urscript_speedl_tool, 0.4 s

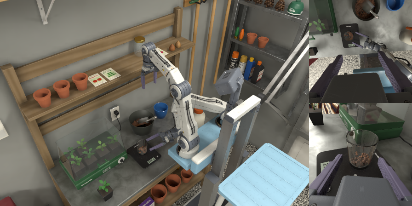R -38 1438 1215, -89 37 -25, -27 0 96, 80. L -34 954 1285, 0 100 0, 76 0 65, 80. Camera 1521, 0 65 76, 100 0 0

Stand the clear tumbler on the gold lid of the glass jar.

speedl(in_tool([0.016, -0.001, 0.125, -0.01, 0.00, 0.00]), a=5) # right
rq_move(0) # right
speedl(in_tool([0.000, 0.000, 0.000, 0.00, 0.00, 0.00]), a=5) # left
rq_move(0) # left
